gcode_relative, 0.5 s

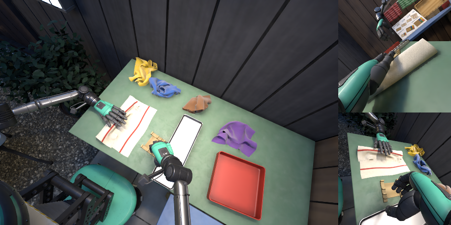R 396 -291 880, -13 12 -98, 70 71 -1, 42, tips 15 18 125, 21 75 126, 4 75 125, -13 76 121, -28 77 109. L 480 14 747, -6 -54 -84, 9 84 -54, 29, tips 56 -104 74, 27 -143 97, 4 -154 102, -17 -145 97, -40 -123 85. Base. Camera 308 -365 1560, 41 15 -90, 45 -89 5

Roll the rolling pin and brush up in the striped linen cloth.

T1 G91 G1 X0.0 Y0.0 Z0.0 A0.0 B0.0 C0.0 S41.9
T2 G91 G1 X4.7 Y10.8 Z20.4 A7.1 B-0.5 C1.1 S29.9
